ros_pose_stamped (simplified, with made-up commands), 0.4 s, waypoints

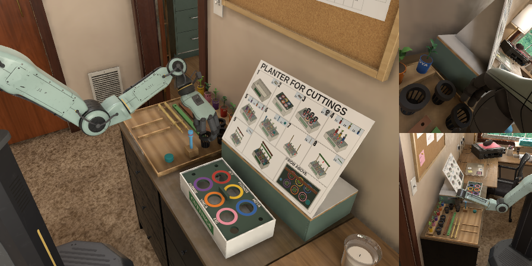R 377 -544 829, -3 -2 -100, -66 -75 4, 55, tips 19 19 148, 31 93 150, 8 93 150, -14 48 79. Base. Camera -651 -656 1604, 79 10 -60, 11 -99 -2
pose: {position: {x: 0.3769, y: -0.5436, z: 0.8293}, orientation: {x: 0.936, y: -0.352, z: -0.010, w: 0.017}}
gripper: {position: 0.0551}
thumb: {thumb_x: 0.0195, thumb_y: 0.0191, thumb_z: 0.1484}
index: {index_x: 0.0312, index_y: 0.0935, index_z: 0.1500}
middle: {middle_x: 0.0084, middle_y: 0.0931, middle_z: 0.1498}
ring: {ring_x: -0.0137, ring_y: 0.0481, ring_z: 0.0793}
base: {forward: 0.0000, left: 0.0000, turn_left: 0.000}

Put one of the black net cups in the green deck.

pose: {position: {x: 0.3769, y: -0.5438, z: 0.8251}, orientation: {x: 0.937, y: -0.349, z: -0.007, w: 0.017}}
gripper: {position: 0.0422}
thumb: {thumb_x: 0.0195, thumb_y: 0.0220, thumb_z: 0.1484}
index: {index_x: 0.0312, index_y: 0.0830, index_z: 0.1500}
middle: {middle_x: 0.0084, middle_y: 0.0836, middle_z: 0.1498}
ring: {ring_x: -0.0137, ring_y: 0.0488, ring_z: 0.0790}
base: {forward: 0.0004, left: 0.0000, turn_left: 0.000}
